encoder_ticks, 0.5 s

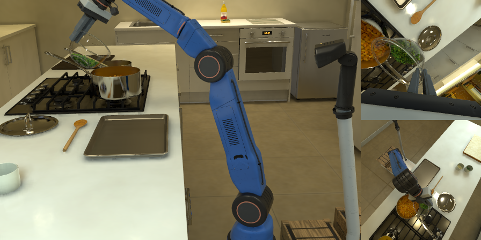R joints 25 12 47 14 83 27, 958 -316 311, 65 -4 -76, 59 66 47, 11. Camera 573 1334 546, -2 -94 -34, -100 2 -2
2329,2186,2584,2205,2987,2360,11

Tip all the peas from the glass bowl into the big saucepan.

2368,2168,2624,2272,2957,2342,1
